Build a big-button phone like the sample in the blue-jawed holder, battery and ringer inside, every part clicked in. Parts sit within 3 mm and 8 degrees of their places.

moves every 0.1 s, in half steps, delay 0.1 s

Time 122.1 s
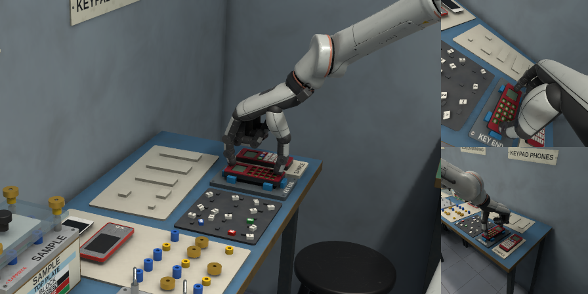C523 R527664624500600499407500536058t522511676i521619678m508562606r486557594l469556585e625549555

R504520499i499503500
R503514500t499502500i499503500
R503506500
R503504500t499502501i499503501
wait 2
Ri500502500
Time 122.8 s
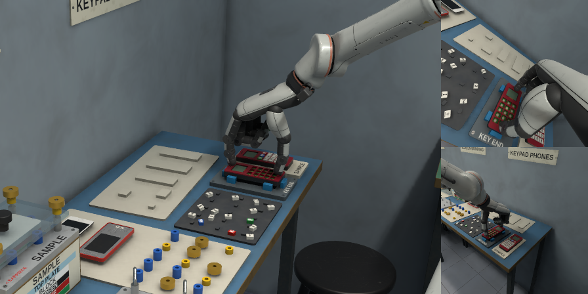C523 R527663624500600499407501536057t522513677i521621679m508562606r486557594l469556585e626549555

Rt500505500i501497500m500500498r500500499l501500499
R503500500t500508499i501492499m501499495r500500496l501500496
R502492499t500510499i501490499
R496486493502504499500t500511499i500489499m500500495r500500496l501501496
R489482483504514499500t500512499i500489499m500500495r500500496l501501496
R485486476506518498500t500498500i499500496m500501505r500500504l500499504
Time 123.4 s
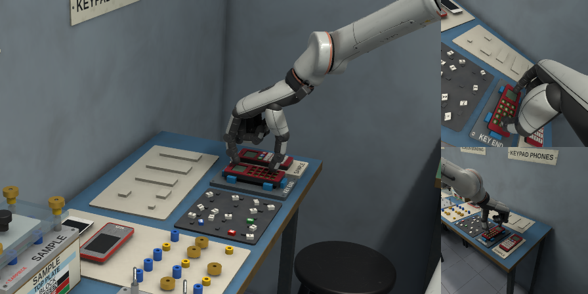C523 R527661623501600500408501538039t522525676i522609678m509561599r486557589l470556580e626549554

R489490483506512498500t500498494i500498486
Rt501502485i502495480
Rt501507480i502492485
Rt500501491i502491493
R498498494502504499500t500504493i501491499
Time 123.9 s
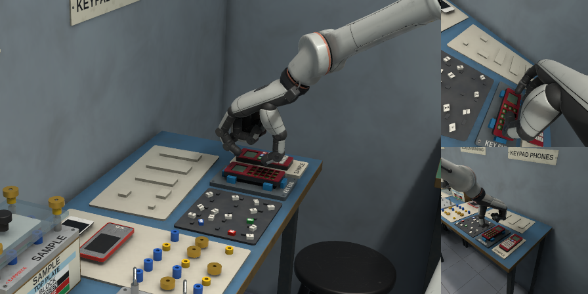C523 R525660620502600503411501545028t523531659i524599657m509562605r486557593l470555584e628548551

R490498482503514497500t501509497i501488500
R484496475506520498500t502511496i501495500
R478496471506520498500t502508499i501495500
R476494468506520498500t501506499
R476496468506520498500t500497499i500498499
